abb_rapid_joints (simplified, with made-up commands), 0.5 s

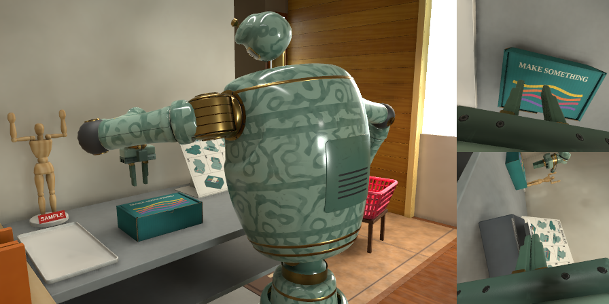R joints 0 85 -51 79 -123 -95 146, 351 -452 825, 59 81 -2, 2 2 100, 0. L joints 88 42 -79 94 118 -113 87, 543 220 882, 1 -1 -100, -2 -100 1, 30. Torso joints 253. Base. Camera -623 766 1209, 77 -62 -18, -63 -78 -2
T_ROB_R: MoveAbsJ [0.1,85.3,-50.7,78.5,-122.7,-95.3,146.2], v10, fine, tool0;
T_ROB_R: g_MoveTo 0.2;
T_ROB_L: MoveAbsJ [88.3,41.6,-78.6,93.8,117.7,-113.3,86.9], v10, fine, tool0;
T_ROB_L: g_MoveTo 30.4;
Set_torso [252.9];
Set_base [0.0,0.0,0.0];

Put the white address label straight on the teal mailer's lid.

T_ROB_R: MoveAbsJ [-0.8,90.3,-50.4,111.2,-115.5,-64.1,112.8], v300, fine, tool0;
T_ROB_R: g_MoveTo 0.0;
